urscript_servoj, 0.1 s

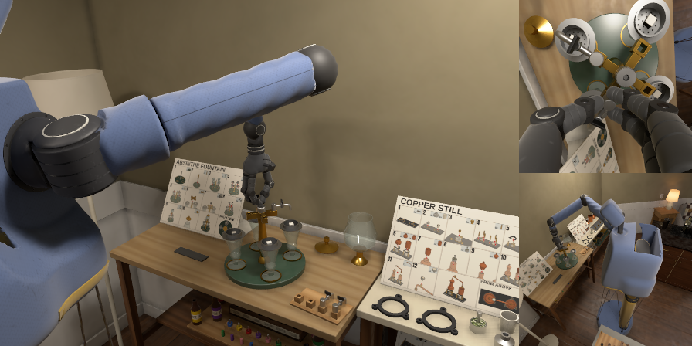R joints 105 41 -119 97 -70 9 -7, 799 -306 247, 0 0 -100, -88 48 0, 3, tips 0 -13 176, 15 10 177, -15 14 178. Torso joints 905. Base. Camera -539 -864 891, 87 36 -35, 36 -93 -6
servoj([1.8355, 0.7240, -2.0785, 1.6992, -1.2231, 0.1486, -0.1167])
rq_move(250)
set_thumb([0.000, -0.013, 0.176])
set_index([0.015, 0.010, 0.177])
set_middle([-0.015, 0.014, 0.178])
set_torso([0.905])
set_base([0.000, 0.000, 0.0000])

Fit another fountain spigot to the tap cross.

rq_move(246)
set_thumb([0.000, -0.015, 0.176])
set_index([0.015, 0.013, 0.177])
set_middle([-0.015, 0.016, 0.178])
set_base([0.000, 0.000, 0.0001])
